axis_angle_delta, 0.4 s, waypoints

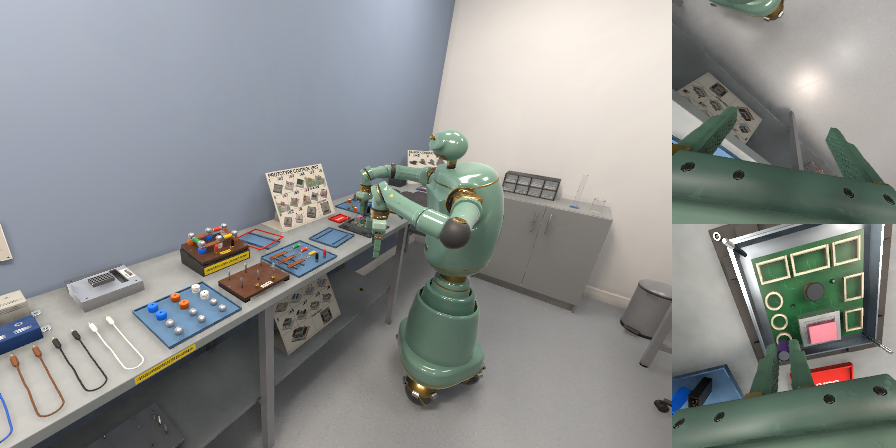R 469 -230 66, 1 0 -100, 55 84 0, 14. L 433 331 123, 1 0 -100, -1 100 0, 110. Base. Camera 535 1407 627, 4 -93 -37, -100 -7 7

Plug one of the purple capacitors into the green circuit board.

right position: 0.0 0.0 -1.6; rotation: -0.79 -0.61 0.00 0.7; gripper: 0.0
left position: 0.0 0.0 0.0
base: 0.0 0.0 0.0
